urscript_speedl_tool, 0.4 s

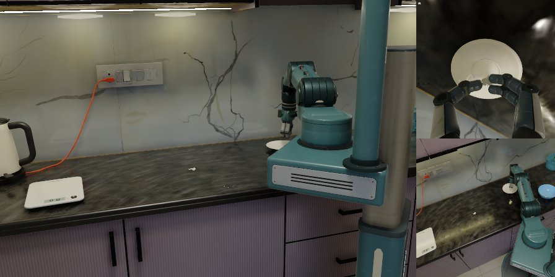R 322 432 1624, -1 100 10, -45 8 -89, 8, tips 0 -12 108, 10 11 109, -10 10 109. Camera 1349, -1 25 97, 100 3 0

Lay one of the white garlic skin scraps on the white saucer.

speedl(in_tool([0.008, -0.002, 0.097, 0.00, 0.00, 0.00]), a=5)
rq_move(236)
set_thumb([0.000, 0.000, 0.000])
set_index([0.000, 0.000, 0.000])
set_middle([0.000, 0.000, 0.000])
